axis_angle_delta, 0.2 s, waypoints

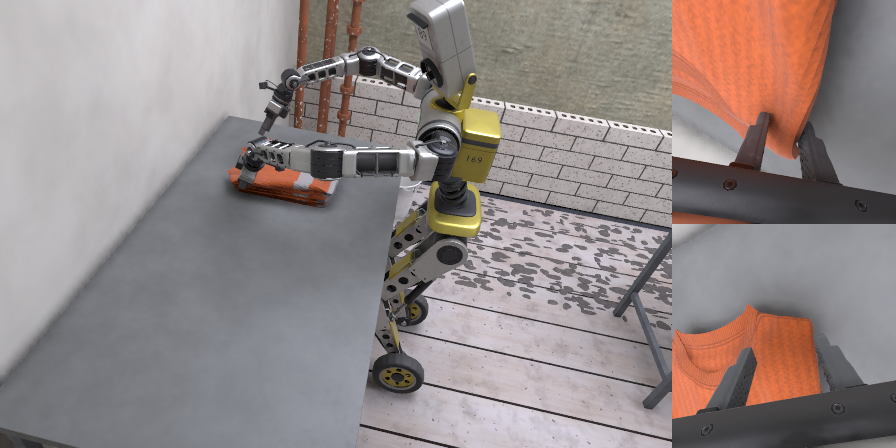R 646 -158 902, 38 24 -90, -1 -97 -26, 60. L 628 116 859, 37 -35 -86, 1 93 -38, 30. Base. Camera 165 1356 1778, 9 -77 -63, -98 -20 10

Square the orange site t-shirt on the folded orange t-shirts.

right position: 0.0 0.0 0.0
left position: 0.0 -0.4 0.1; rotation: 0.79 -0.08 -0.60 0.1; gripper: 2.3
base: 0.0 0.0 0.0
